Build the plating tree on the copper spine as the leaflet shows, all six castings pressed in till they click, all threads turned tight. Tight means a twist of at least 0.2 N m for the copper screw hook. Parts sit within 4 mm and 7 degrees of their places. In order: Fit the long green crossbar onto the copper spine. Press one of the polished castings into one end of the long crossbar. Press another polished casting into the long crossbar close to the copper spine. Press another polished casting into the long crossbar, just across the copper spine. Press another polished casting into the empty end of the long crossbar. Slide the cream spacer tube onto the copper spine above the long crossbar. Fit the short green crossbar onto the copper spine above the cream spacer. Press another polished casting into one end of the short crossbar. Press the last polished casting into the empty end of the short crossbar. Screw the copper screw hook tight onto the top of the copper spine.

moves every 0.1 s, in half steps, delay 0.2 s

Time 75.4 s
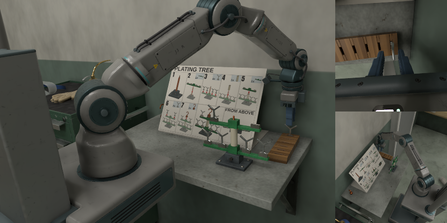C518 R604598493506599509557490582027e534499447

R503540503
R503530503
R500516503
hold
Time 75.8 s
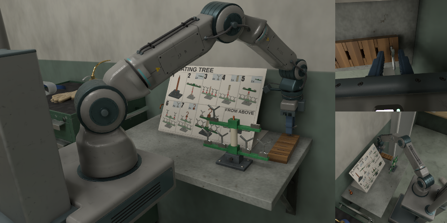C518 R605606494505599509556490582027e536504448

hold
R500498500502500499473
hold
hold
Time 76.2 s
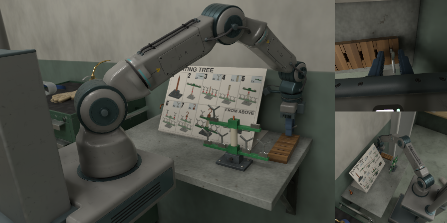C518 R605607494506599509556490582027e537505449

R500500500
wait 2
R499484498
R495466494
R478450477
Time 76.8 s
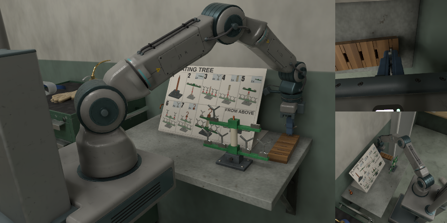C518 R605607494506599509556489582004e537505448

R457446455498502501500
R436436433497502503500
R418432420495502504500
R408430415494504505500
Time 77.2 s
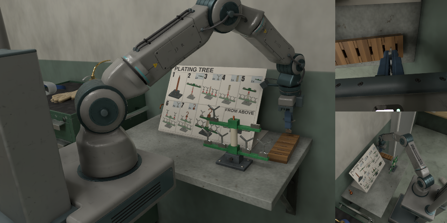C518 R601598489506599509556489582004e532495444

R405430415492504506500
R408430415492504506500e413416461
R408428415492504506500
R414428418494504505500
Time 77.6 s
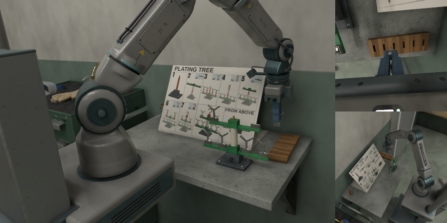C518 R583584472504600505558493581004e518475434

R422430425494504505500
R441444442
R462462464
R483482483
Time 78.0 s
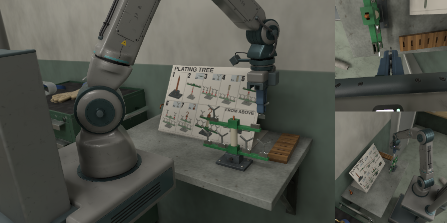C518 R565570455501600501561498579004e499460426

hold
R500500500
hold
R500502500
